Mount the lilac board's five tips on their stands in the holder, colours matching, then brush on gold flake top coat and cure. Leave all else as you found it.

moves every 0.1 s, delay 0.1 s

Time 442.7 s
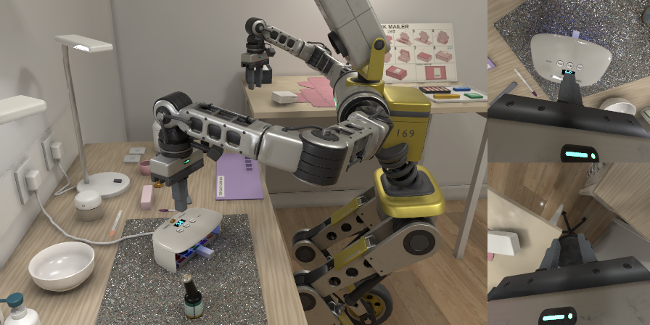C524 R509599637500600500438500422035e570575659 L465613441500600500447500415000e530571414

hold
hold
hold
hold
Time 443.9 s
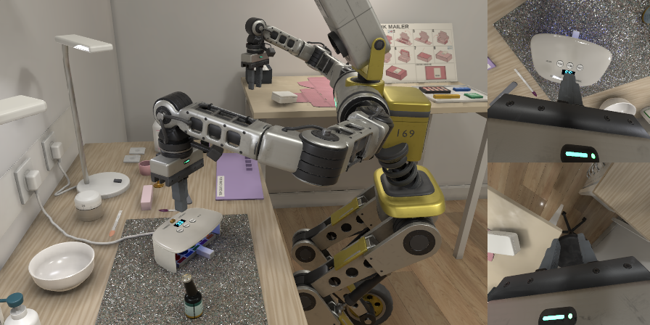C524 R509599637500600500438500422035e570575659 L465613441500600500447500415000e530571414

hold
hold
hold
hold
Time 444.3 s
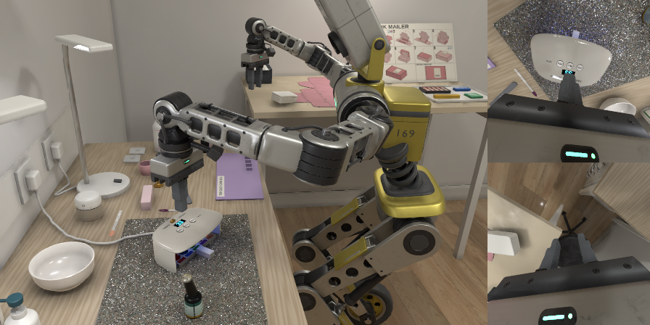C524 R509599637500600500438500422035e570575659 L465613441500600500447500415000e530571414

hold
hold
hold
hold
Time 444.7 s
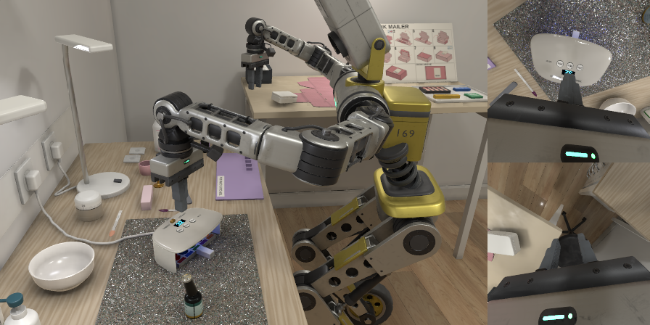C524 R509599637500600500438500422035e570575659 L465613441500600500447500415000e530571414

hold
hold
hold
hold
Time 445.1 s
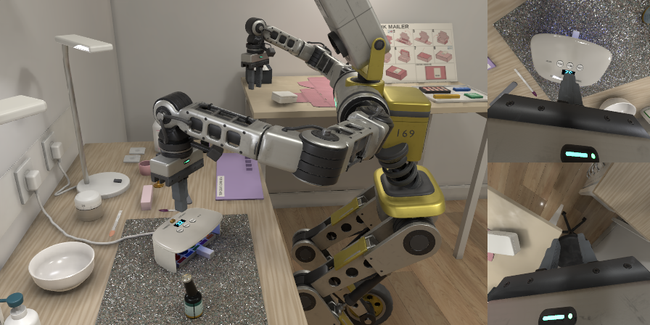C524 R509599637500600500438500422035e570575659 L465613441500600500447500415000e530571414

hold
hold
hold
hold
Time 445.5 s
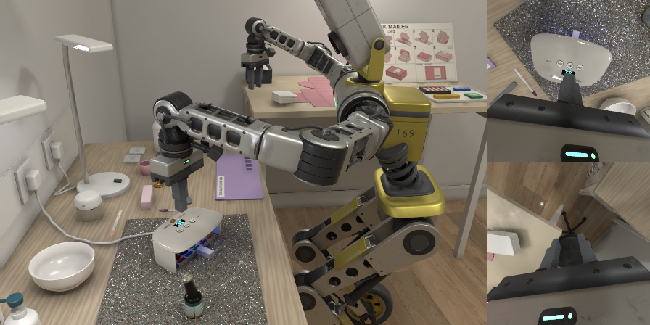C524 R509599637500600500438500422035e570575659 L465613441500600500447500415000e530571414

hold
hold
hold
hold
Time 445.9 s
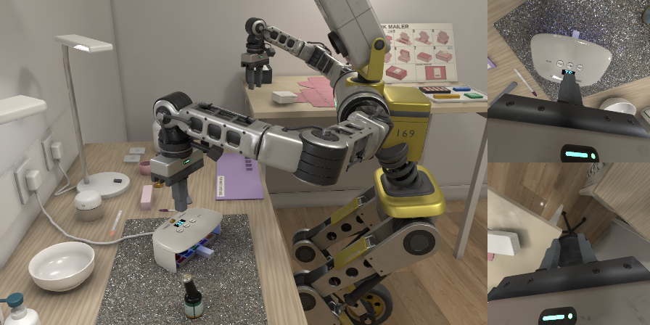C524 R509599637500600500438500422035e570575659 L465613441500600500447500415000e530571414

hold
hold
hold
hold
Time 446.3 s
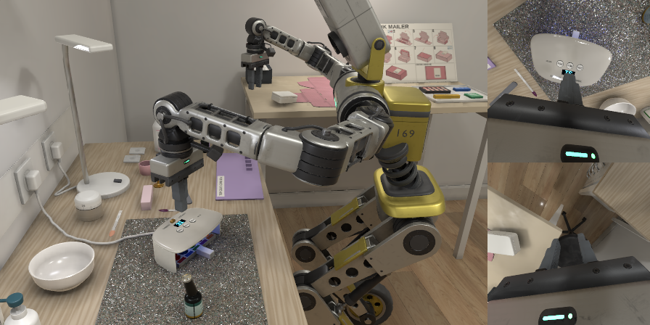C524 R509599637500600500438500422035e570575659 L465613441500600500447500415000e530571414

hold
hold
hold
hold
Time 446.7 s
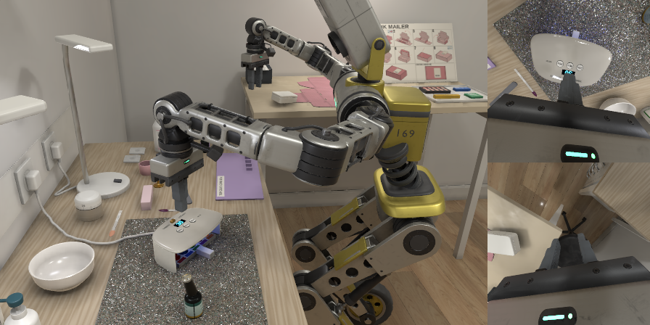C524 R509599637500600500438500422035e570575659 L465613441500600500447500415000e530571414

hold
hold
hold
hold
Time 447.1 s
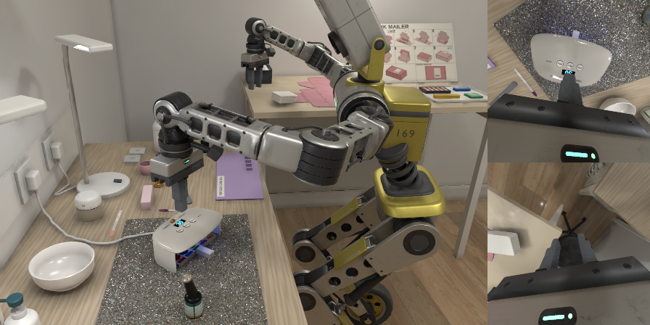C524 R509599637500600500438500422035e570575659 L465613441500600500447500415000e530571414

hold
hold
hold
hold
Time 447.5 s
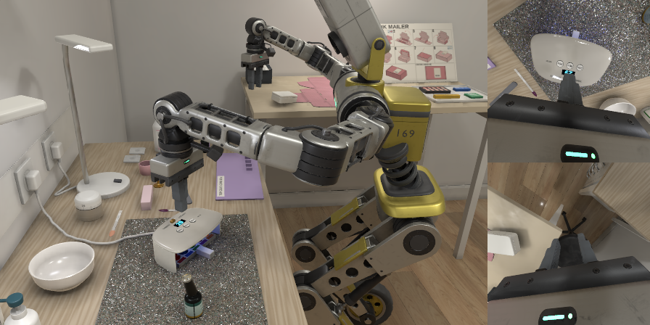C524 R509599637500600500438500422035e570575659 L465613441500600500447500415000e530571414

hold
hold
hold
hold
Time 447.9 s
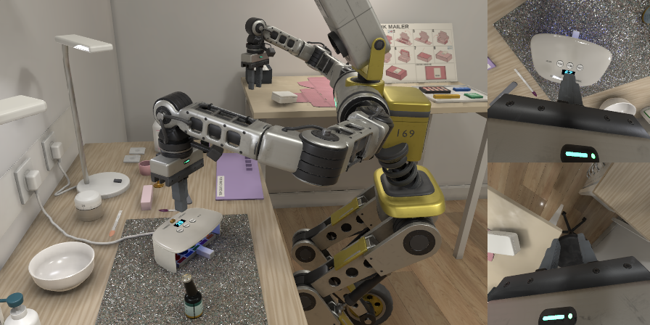C524 R509599637500600500438500422035e570575659 L465613441500600500447500415000e530571414

hold
hold
hold
hold
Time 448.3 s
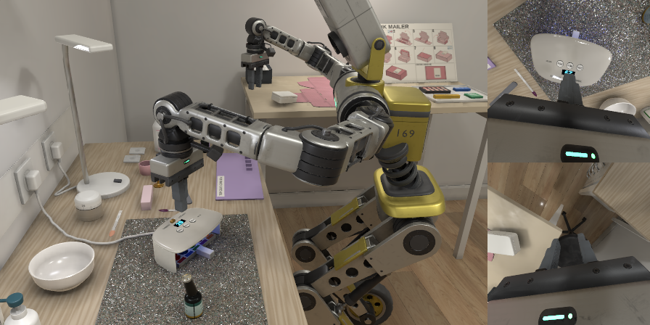C524 R509599637500600500438500422035e570575659 L465613441500600500447500415000e530571414

hold
hold
hold
hold
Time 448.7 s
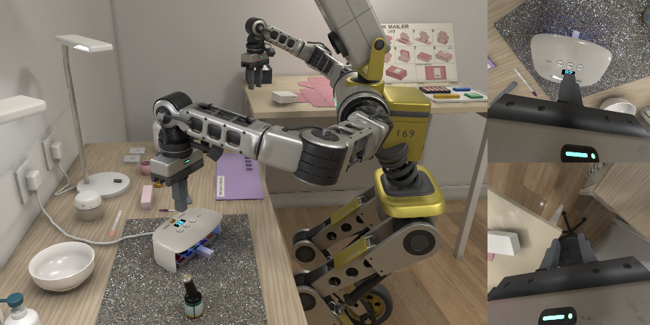C524 R509599637500600500438500422035e570575659 L465613441500600500447500415000e530571414

hold
hold
hold
hold
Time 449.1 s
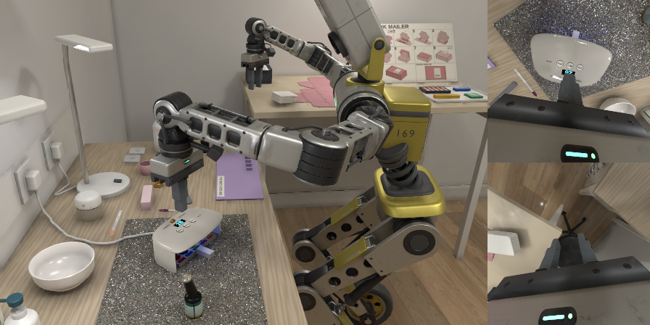C524 R509599637500600500438500422035e570575659 L465613441500600500447500415000e530571414

hold
hold
hold
hold
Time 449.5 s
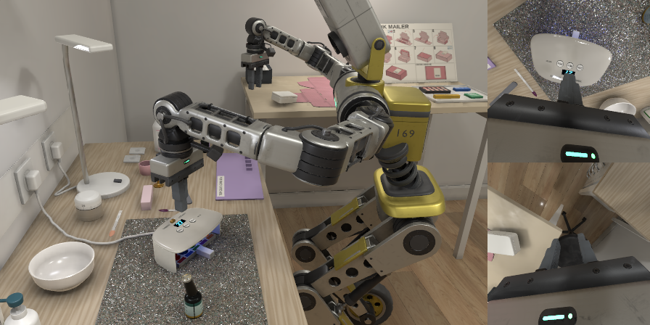C524 R509599637500600500438500422035e570575659 L465613441500600500447500415000e530571414

hold
hold
hold
hold
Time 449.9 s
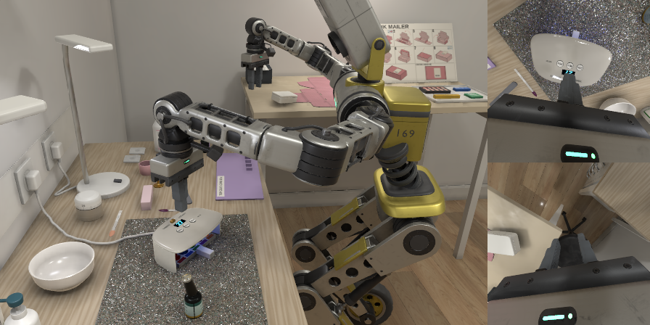C524 R509599637500600500438500422035e570575659 L465613441500600500447500415000e530571414

hold
hold
hold
hold
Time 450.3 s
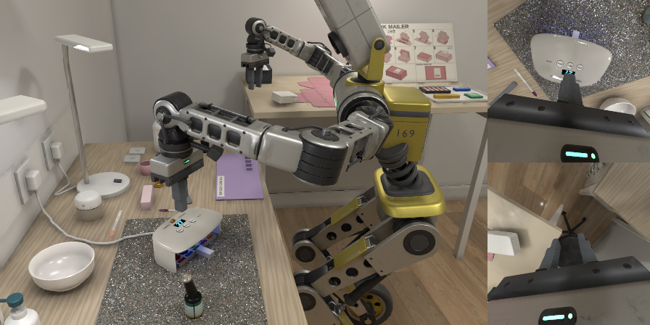C524 R509599637500600500438500422035e570575659 L465613441500600500447500415000e530571414

hold
hold
hold
hold
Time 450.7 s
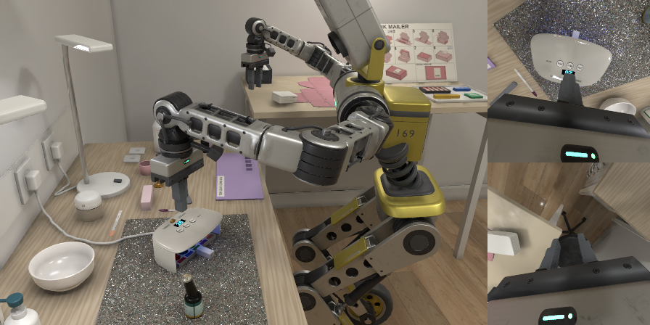C524 R509599637500600500438500422035e570575659 L465613441500600500447500415000e530571414

hold
hold
hold
hold
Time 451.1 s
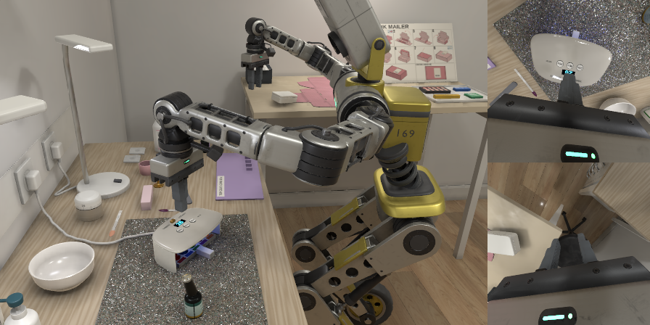C524 R509599637500600500438500422035e570575659 L465613441500600500447500415000e530571414

hold
hold
hold
hold
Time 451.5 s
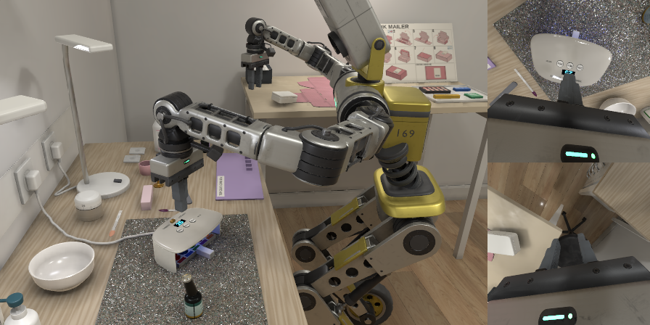C524 R509599637500600500438500422035e570575659 L465613441500600500447500415000e530571414

hold
hold
hold
hold
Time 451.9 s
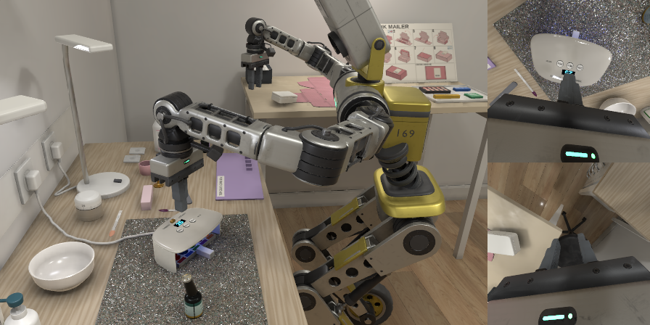C524 R509599637500600500438500422035e570575659 L465613441500600500447500415000e530571414

hold
hold
hold
hold
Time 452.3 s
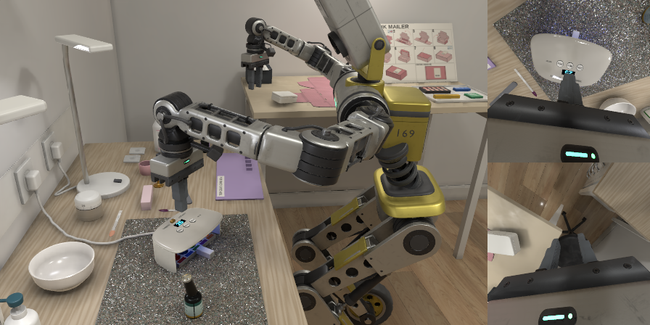C524 R509599637500600500438500422035e570575659 L465613441500600500447500415000e530571414

hold
hold
hold
hold
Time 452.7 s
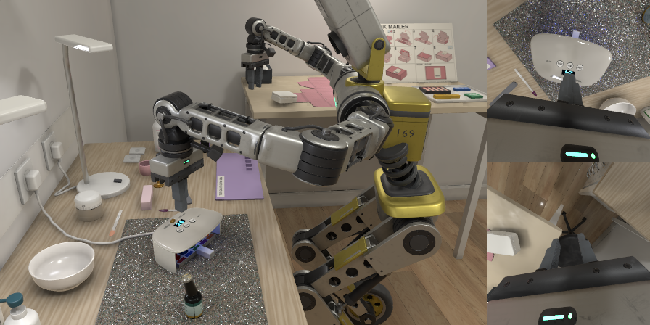C524 R509599637500600500438500422035e570575659 L465613441500600500447500415000e530571414

hold
hold
hold
hold
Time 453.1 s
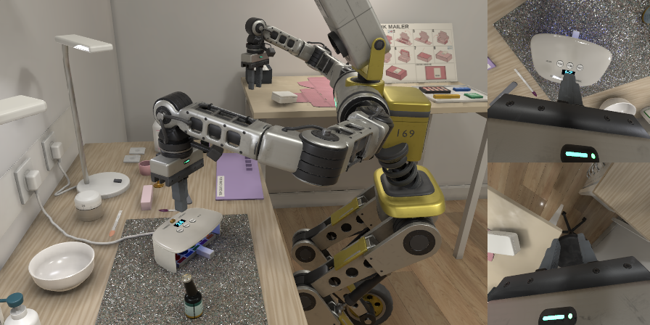C524 R509599637500600500438500422035e570575659 L465613441500600500447500415000e530571414

hold
hold
hold
hold
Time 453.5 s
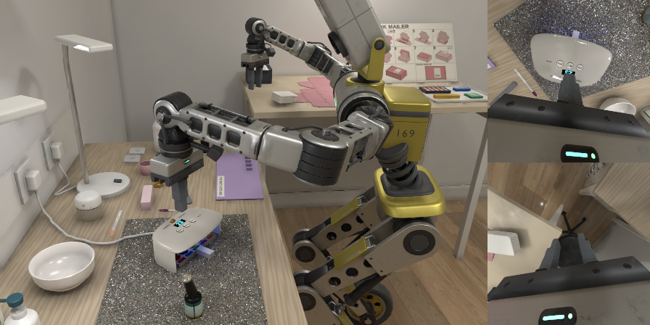C524 R509599637500600500438500422035e570575659 L465613441500600500447500415000e530571414

hold
hold
hold
hold
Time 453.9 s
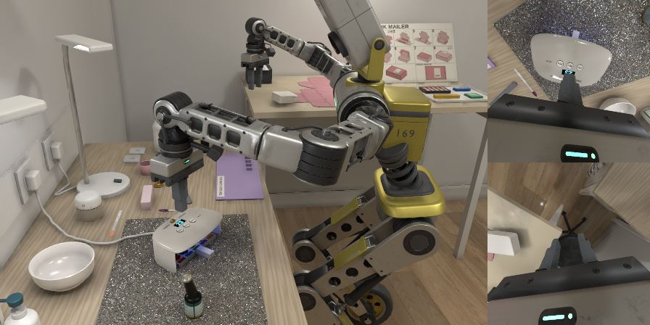C524 R509599637500600500438500422035e570575659 L465613441500600500447500415000e530571414

hold
hold
hold
hold
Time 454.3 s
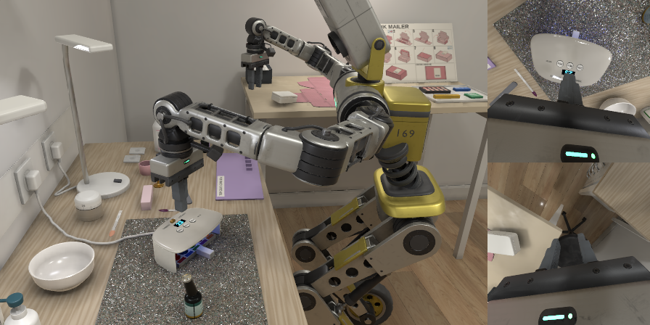C524 R509599637500600500438500422035e570575659 L465613441500600500447500415000e530571414

hold
hold
hold
hold
